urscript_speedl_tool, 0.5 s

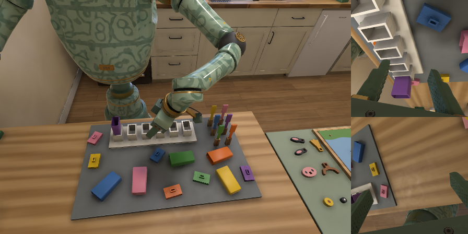R -534 381 415, 38 88 -29, -92 39 -1, 110. L -52 496 430, -45 88 16, -33 0 -94, 55. Base. Camera 626, 3 72 70, 100 -4 0

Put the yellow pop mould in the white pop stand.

speedl(in_tool([0.000, 0.000, 0.000, 0.00, 0.00, 0.00]), a=5) # right
rq_move(0) # right
speedl(in_tool([0.252, -0.003, -0.112, 0.15, 1.05, 0.89]), a=5) # left
rq_move(127) # left
set_base([0.000, 0.000, 0.000])
